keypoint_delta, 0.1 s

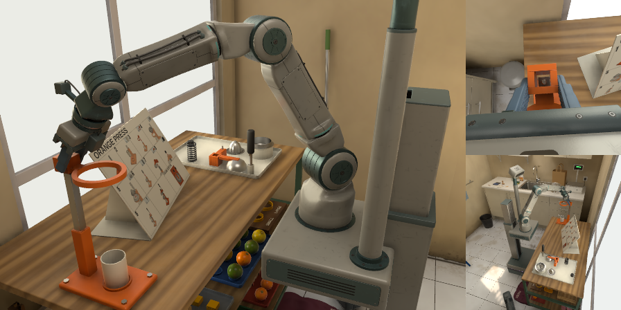R -366 378 837, -51 83 21, 40 1 92, 40. Base. Camera 702, -1 40 92, 100 1 0

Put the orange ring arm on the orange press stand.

R501508500506502512496501489 B500500500
